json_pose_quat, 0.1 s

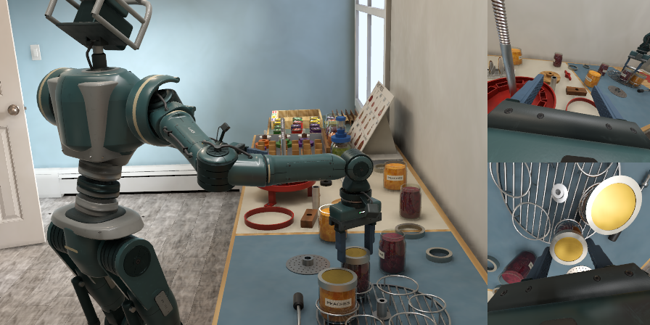R 156 -712 116, 0 1 -100, -92 39 0, 65. L 497 -146 171, 25 -96 -9, -97 -26 0, 92. Base. Camera -911 -1342 699, 72 64 -28, 65 -75 -5
{"right": {"position": [0.156, -0.712, 0.116], "rotation": [0.003, -0.554, 0.833, 0.003], "gripper": 0.065}, "left": {"position": [0.497, -0.146, 0.171], "rotation": [0.411, 0.586, -0.451, 0.533], "gripper": 0.092}, "base": [0.000, 0.000, 0.000]}

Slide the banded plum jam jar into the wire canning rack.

{"right": {"position": [0.156, -0.712, 0.109], "gripper": 0.055}}
